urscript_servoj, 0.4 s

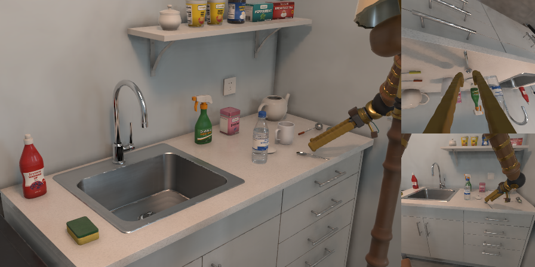R joints 7 25 112 66 55 54, 838 139 232, 23 73 -64, -95 31 0, 31. Camera -914 541 924, 93 4 -35, 5 -100 1
servoj([0.1257, 0.4408, 1.9578, 1.1591, 0.9686, 0.9414])
rq_move(199)

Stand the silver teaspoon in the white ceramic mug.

servoj([0.1205, 0.4657, 1.9677, 1.1746, 0.9617, 0.8982])
rq_move(215)
